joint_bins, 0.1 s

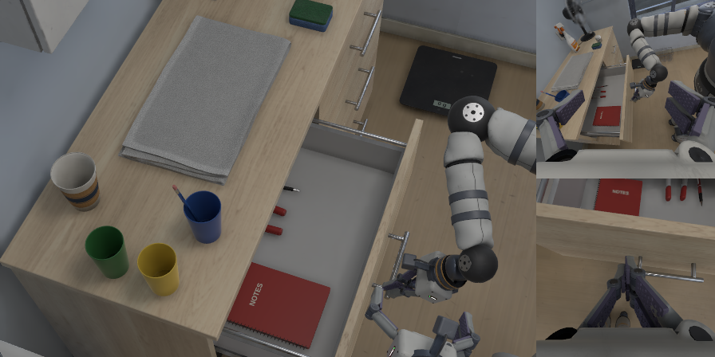R joints 113 19 69 132 -133 -87 -67, 366 -35 148, 56 4 -83, 12 -99 3, 0. L joints 151 77 90 115 -31 -68 135, 317 156 521, 18 -86 -48, -97 -6 -25, 120. Torso joints 398. Camera 333 642 1570, 22 -50 -84, -94 -35 -3

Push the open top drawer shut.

128 131 128 122 125 133 121 1 129 128 128 128 128 128 129 255 127
